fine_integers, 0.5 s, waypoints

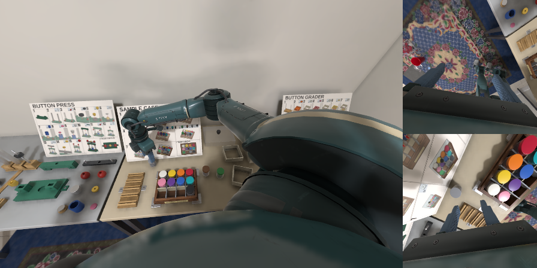R 528 -155 910, 0 0 -100, -100 -9 0, 48. L 373 338 1128, 0 0 -100, 0 -100 0, 110. Base. Head -45 43. Camera 88 -59 1405, 52 -52 -68, -71 -71 0
52832,-15526,91010,-23180,21183,72,4814,37259,33810,112832,-31415,-23,-12,11000,0,0,0,-7835,7500

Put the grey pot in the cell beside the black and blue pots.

57318,-16892,84815,-23186,21182,69,4814,37294,33818,112814,-31416,-22,-5,11000,0,-6,4,-7829,7501
